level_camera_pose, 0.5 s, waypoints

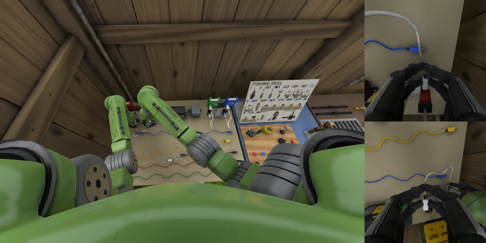R -192 658 318, -21 98 -1, -98 -21 -3, 0, tips 19 -5 146, 18 4 146, -18 11 145, -18 -11 145. L -331 760 356, 0 100 2, -100 0 -4, 0, tips 18 2 145, 18 -6 147, -18 -10 145, -18 12 145. Base. Camera 814, 0 90 45, 100 0 0
R452665330479598499402479497000t500500500i500500500m500500500r500500500 L417690339500600502400500496000t500500500i500500500m500500500r500500500 B500500500

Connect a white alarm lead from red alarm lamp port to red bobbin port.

Rt500538469i500450449m500450456r500551455 L417690342t500463469i500553447m500550455r500450455
